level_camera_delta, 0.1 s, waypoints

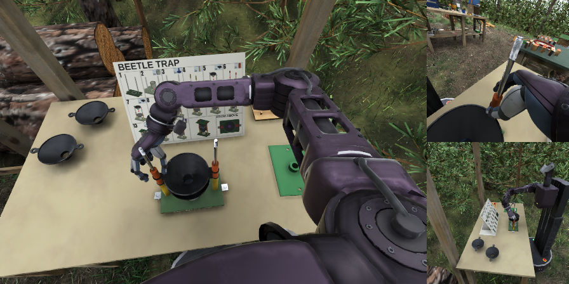R -151 460 204, 17 89 -43, -93 -1 -37, 33, tips 12 16 105, 20 62 105, 5 62 105, -8 34 53, -18 33 47. Base. Camera 638, 0 84 54, 100 0 0

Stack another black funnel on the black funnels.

R500500500500500500501t500499500i500501500m501500500r500500503l501500502 B500500500
